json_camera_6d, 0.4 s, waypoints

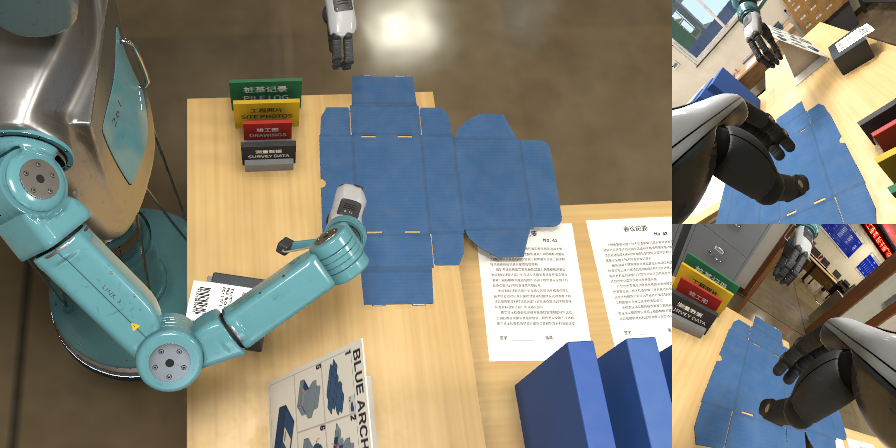R 12 -10 1362, -4 24 97, 28 -93 24, 30, tips 15 24 124, 21 68 126, 4 69 125. L 0 -323 1505, -5 57 82, -23 -81 54, 30, tips 15 -24 124, 21 -68 126, 4 -69 125. Base. Camera 1453, 6 -41 -91
{"right": {"position": [0.012, -0.010, 1.362], "rotation": [-0.959, -0.282, 0.032, 0.281, -0.929, 0.239], "gripper": 0.030, "thumb": [0.015, 0.024, 0.124], "index": [0.021, 0.068, 0.126], "middle": [0.004, 0.069, 0.125]}, "left": {"position": [0.000, -0.323, 1.505], "rotation": [-0.972, 0.164, -0.170, -0.231, -0.808, 0.542], "gripper": 0.030, "thumb": [0.015, -0.024, 0.124], "index": [0.021, -0.068, 0.126], "middle": [0.004, -0.069, 0.125]}, "base": [0.000, 0.000, 0.000]}

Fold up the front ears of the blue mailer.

{"right": {"position": [0.034, -0.010, 1.366], "rotation": [-0.997, -0.057, -0.043, 0.047, -0.976, 0.211], "gripper": 0.028, "thumb": [0.015, 0.025, 0.124], "index": [0.021, 0.068, 0.126], "middle": [0.004, 0.069, 0.125]}, "left": {"position": [0.018, -0.335, 1.509], "rotation": [-0.998, -0.054, -0.043, 0.018, -0.805, 0.593], "gripper": 0.027, "thumb": [0.015, -0.025, 0.124], "index": [0.021, -0.068, 0.125], "middle": [0.004, -0.068, 0.125]}, "base": [-0.001, 0.000, 0.000]}
